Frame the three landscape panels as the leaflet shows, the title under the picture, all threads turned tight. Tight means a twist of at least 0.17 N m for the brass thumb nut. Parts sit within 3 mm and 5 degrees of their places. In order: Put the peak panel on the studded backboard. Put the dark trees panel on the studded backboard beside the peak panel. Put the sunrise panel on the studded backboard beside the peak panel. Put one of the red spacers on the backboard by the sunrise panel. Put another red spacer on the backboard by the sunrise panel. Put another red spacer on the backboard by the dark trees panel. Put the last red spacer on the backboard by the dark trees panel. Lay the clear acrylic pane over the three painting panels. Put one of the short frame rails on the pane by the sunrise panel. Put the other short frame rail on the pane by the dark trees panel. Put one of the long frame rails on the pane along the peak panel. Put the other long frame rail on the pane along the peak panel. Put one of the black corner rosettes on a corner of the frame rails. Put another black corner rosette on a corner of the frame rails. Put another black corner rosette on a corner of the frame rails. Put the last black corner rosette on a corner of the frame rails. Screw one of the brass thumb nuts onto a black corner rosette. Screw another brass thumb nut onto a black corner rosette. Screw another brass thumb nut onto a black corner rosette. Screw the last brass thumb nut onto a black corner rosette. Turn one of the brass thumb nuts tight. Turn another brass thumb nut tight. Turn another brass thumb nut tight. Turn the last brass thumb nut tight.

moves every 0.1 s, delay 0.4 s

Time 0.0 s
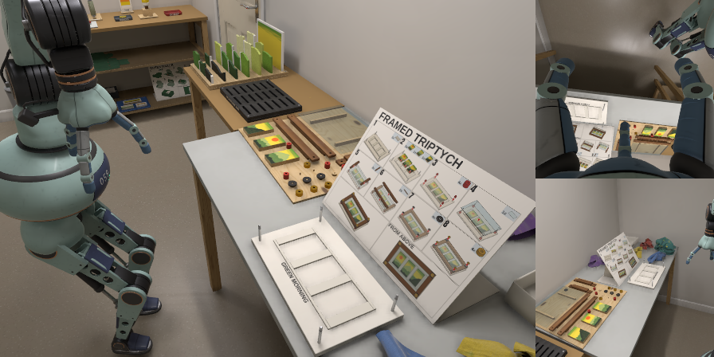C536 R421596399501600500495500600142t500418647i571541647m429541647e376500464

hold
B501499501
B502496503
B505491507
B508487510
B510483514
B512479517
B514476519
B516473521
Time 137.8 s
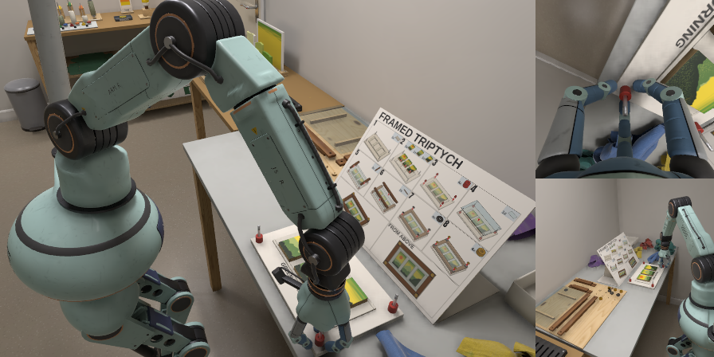C536 R523660346500600500591500542029t500478647i519511647m480511647e476536384

R500473500
R500477500
R500483500
R500492500
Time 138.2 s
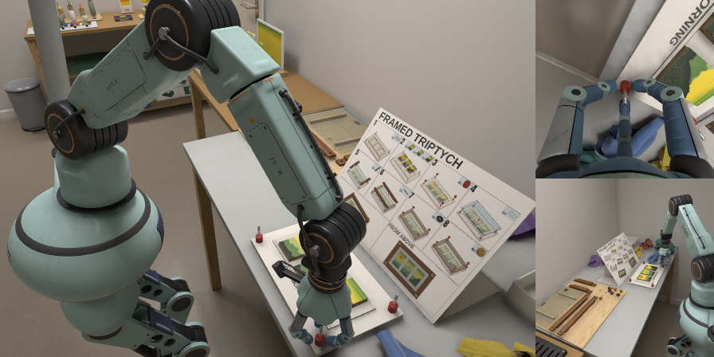C536 R523655346500600500591500542028t500478646i519511647m480511647e474534385

hold
R500500499
hold
Rt500497499i498499500m498501499
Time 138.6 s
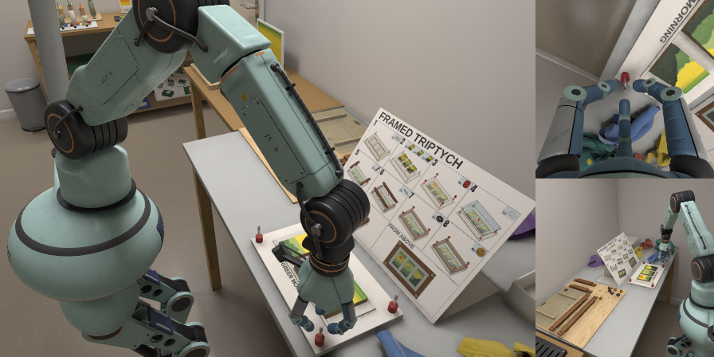C536 R523646346500600500591500542028t500478646i519511647m480511647e471528387

Rt500495501m497502501
Rt500494501m496502501
Rt500493501i498499500m496502501
Rt500494501i498499500m497502500
Rt500494501i498499500m497502500
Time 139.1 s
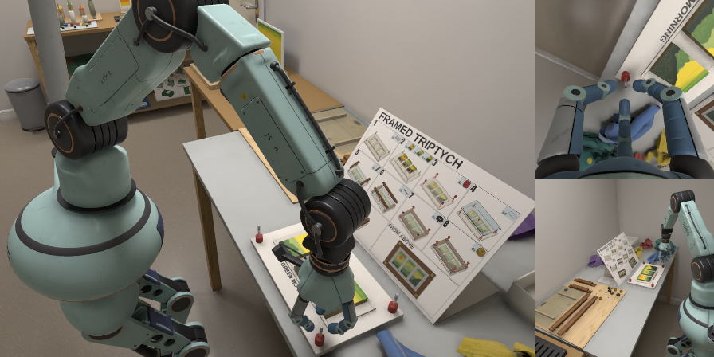C536 R523646346500600500591500542029t500478646i519511647m480511646e470528387

Rt500494500i498499500m496502500
Rt500495500i498499500m496502500
Rt500495500i498499500m496502500
Rt500494500i498499500m496502500
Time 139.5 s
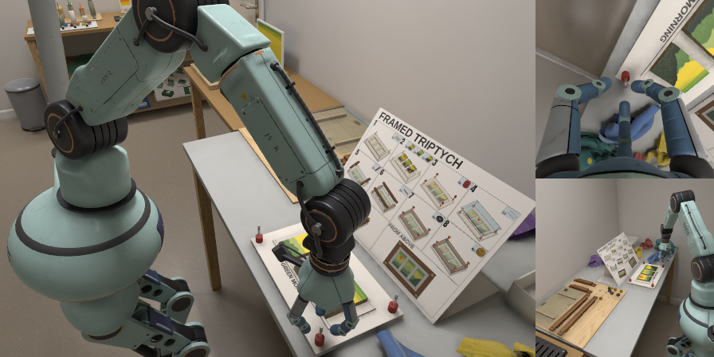C536 R523646346500600500591500542036t500470647i516510647m476514647e470528387

Rt500494500i498499500m496503501
Rt500494500i498498500m496503501
Rt500494500i498498500m496502501
R500499502t500495500i498498500m497502500
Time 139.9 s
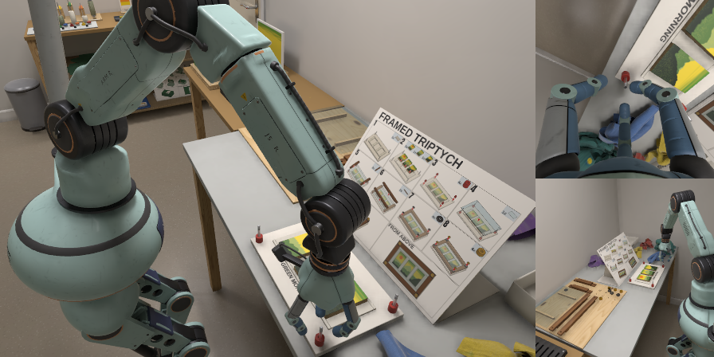C536 R523646346500600500591500542042t500463648i514508647m472516647e470528387

R498492509t500495500m497502500
R495486519t500495499
R490485533500499500500t500495499m497502499
R488487544t500495499
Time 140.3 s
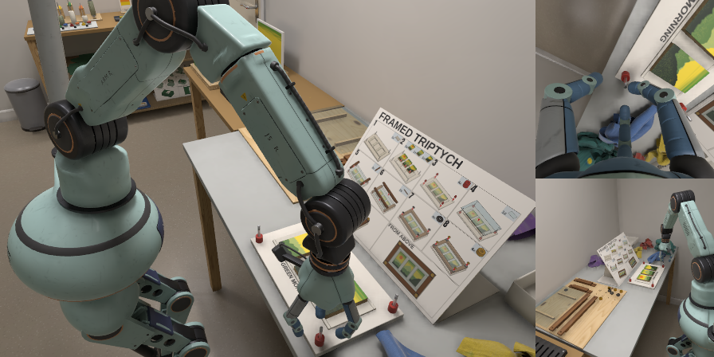C536 R523646346500600500591500542048t500456648i512507647m467519648e470528387

R487490548500499500500m497502500
R486493549m496502500
R486494549501499500500m496502500
R486495549
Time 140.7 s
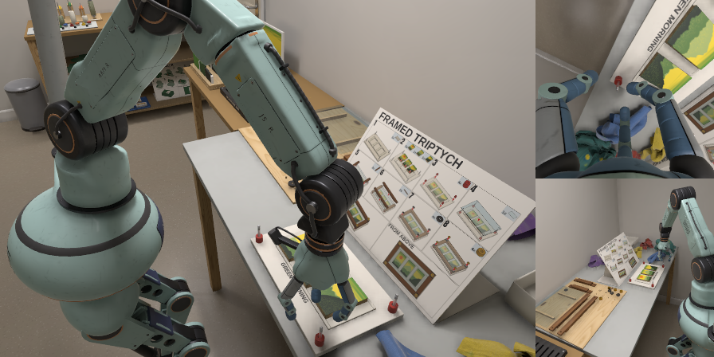C536 R520641354500600500590500543054t500449647i511506647m464521648e467522393

R486496550501499501500m497502499
R487497550501498501500m497502499
R487498549m496502499
R486498548501499500500m496502500
